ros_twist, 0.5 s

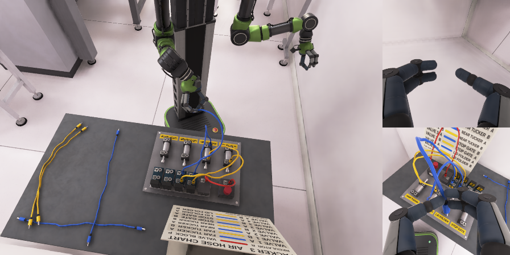R 458 -225 320, 76 -10 -64, 4 -98 20, 1, tips 0 -11 128, 12 5 132, -12 9 130. L 383 480 245, 87 -17 -47, -43 21 -88, 31, tips 0 24 129, 12 -24 130, -12 -24 130. Base. Camera 923 -466 1073, -46 22 -86, 39 92 2

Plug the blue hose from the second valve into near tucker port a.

right_twist: {linear: {x: 0.000, y: 0.001, z: 0.000}, angular: {x: 0.00, y: 0.00, z: 0.00}}
right_gripper: {position: 0.000}
right_thumb: {thumb_x: 0.000, thumb_y: 0.005, thumb_z: -0.005}
right_index: {index_x: 0.000, index_y: -0.004, index_z: -0.004}
right_middle: {middle_x: 0.000, middle_y: -0.003, middle_z: -0.002}
left_twist: {linear: {x: 0.000, y: 0.001, z: 0.000}, angular: {x: 0.00, y: 0.00, z: 0.00}}
left_gripper: {position: 0.031}
left_thumb: {thumb_x: 0.000, thumb_y: 0.000, thumb_z: 0.000}
left_index: {index_x: 0.000, index_y: 0.000, index_z: 0.000}
left_middle: {middle_x: 0.000, middle_y: 0.000, middle_z: 0.000}
cmd_vel: {linear: {x: 0.000, y: 0.000}, angular: {z: 0.000}}
